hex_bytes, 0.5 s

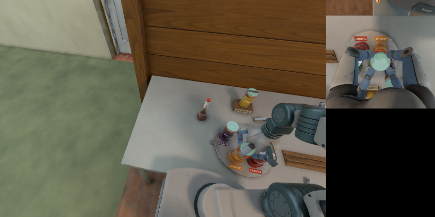R 360 611 219, 0 100 0, -55 0 83, 51, tips 0 -35 157, 34 0 157, 0 35 157, -36 0 157. Base. Camera 757, 0 82 57, 100 0 0

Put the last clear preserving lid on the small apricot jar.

7FE802895800800800C67800800800800800800800800800800800800800800800
